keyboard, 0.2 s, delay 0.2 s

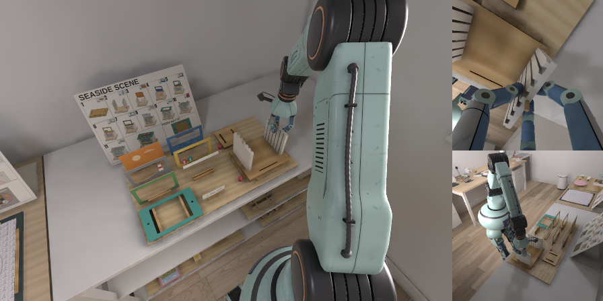R 202 617 585, -1 100 -2, 87 2 49, 16, tips 0 -15 147, 14 9 147, -14 9 147. Base. Head -30 52. Camera 756, 0 79 61, 100 0 0

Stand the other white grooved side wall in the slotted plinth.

> x1 thumb 0 -12 6 index 5 8 3 middle -5 8 3
